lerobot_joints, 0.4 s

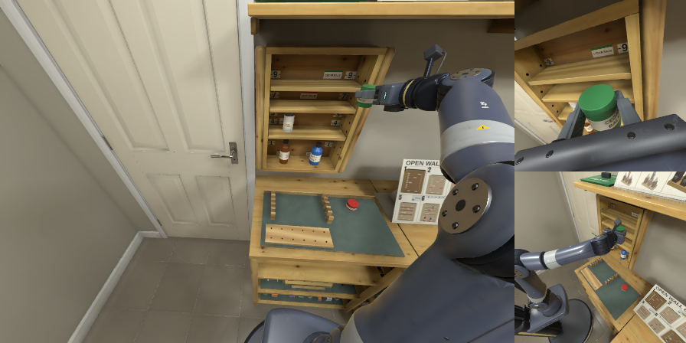R joints 17 21 60 -116 -55 -67, 658 -8 1400, 81 53 -27, 55 -84 1, 47. Torso joints 528. Base. Camera 22 175 1563, 73 20 -65, 26 -97 0
{"j1.pos": 16.8, "j2.pos": 20.5, "j3.pos": 60.1, "j4.pos": -116.3, "j5.pos": -55.3, "j6.pos": -67.1, "grip.pos": 42, "t1.pos": 528.3, "forward.pos": 0.0, "left.pos": 0.0, "turn_left.pos": 0.0}

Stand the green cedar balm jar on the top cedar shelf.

{"j1.pos": 11.6, "j2.pos": 27.5, "j3.pos": 45.3, "j4.pos": -124.4, "j5.pos": -53.4, "j6.pos": -55.2, "grip.pos": 34, "t1.pos": 528.3, "forward.pos": 0.0, "left.pos": 0.0, "turn_left.pos": 0.0}
